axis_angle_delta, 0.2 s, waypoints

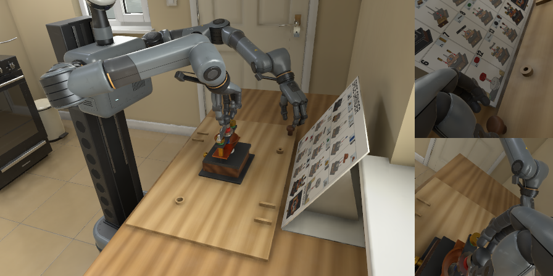R 601 -82 193, 2 0 -100, -4 100 0, 29, tips 17 24 123, 26 69 125, 6 70 125, -13 40 65. L 715 192 75, 0 0 -100, -87 49 0, 41, tips 16 -18 124, 26 -76 125, 6 -76 125, -13 -40 66. Base. Camera 1004 -778 610, -48 71 -52, 85 53 -7

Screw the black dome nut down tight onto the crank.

right position: 0.0 0.1 -0.2; rotation: -0.01 0.03 1.00 29.9; gripper: 2.9; thumb: 0.0 0.0 0.0; index: 0.0 0.0 0.0; ring: 0.0 0.0 0.1
left position: 0.0 0.1 0.0; rotation: -0.77 0.63 -0.12 0.1; gripper: 4.2; thumb: 0.0 0.0 0.0; index: 0.0 0.0 0.0; middle: 0.0 0.0 0.0; ring: 0.0 0.0 0.0
